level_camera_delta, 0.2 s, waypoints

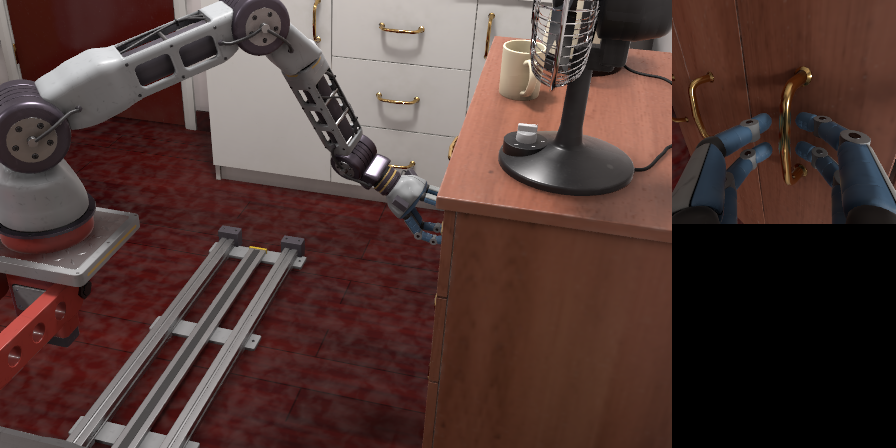R 248 866 1422, 81 53 -23, 51 -85 -15, 25, tips 18 -21 146, 18 21 146, -18 21 146, -18 -22 146. Camera 916, 0 52 86, 100 -1 0

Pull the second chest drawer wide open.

R500499501500500500501t500500500i500501501m500501501r500500501
